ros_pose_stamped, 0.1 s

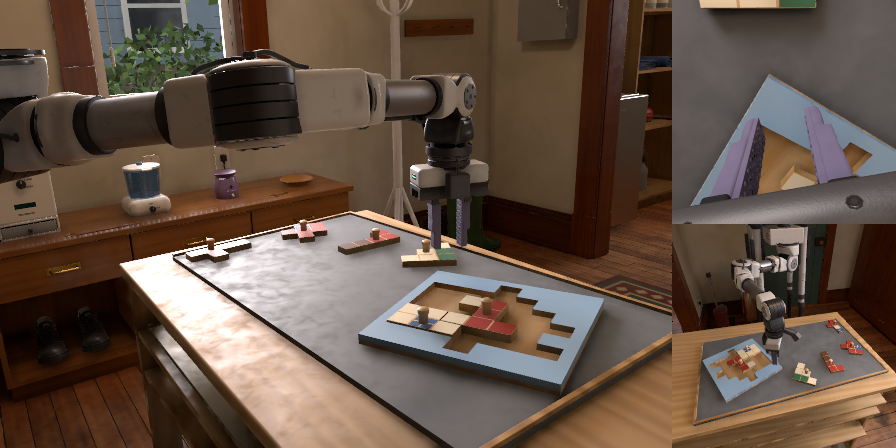R 805 -233 85, 0 0 -100, 91 -41 0, 32. Base. Camera 146 -862 382, 55 79 -28, 81 -59 -5
pose: {position: {x: 0.8051, y: -0.2330, z: 0.0851}, orientation: {x: 0.840, y: 0.543, z: 0.000, w: 0.002}}
gripper: {position: 0.0324}
base: {forward: 0.0000, left: 0.0000, turn_left: 0.000}

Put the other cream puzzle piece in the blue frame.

pose: {position: {x: 0.8344, y: -0.1798, z: 0.0850}, orientation: {x: 0.867, y: 0.498, z: 0.003, w: -0.001}}
base: {forward: -0.0001, left: 0.0000, turn_left: 0.000}
